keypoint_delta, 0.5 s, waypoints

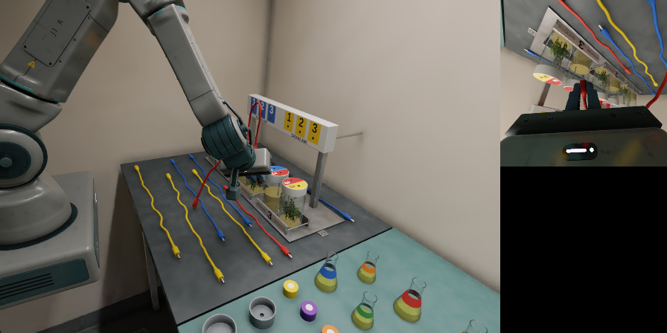R 40 333 629, 35 70 63, -94 26 23, 12. Base. Camera 495, 3 43 90, 100 -6 0

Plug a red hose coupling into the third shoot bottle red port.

R580468520487509495511493499 B500500500
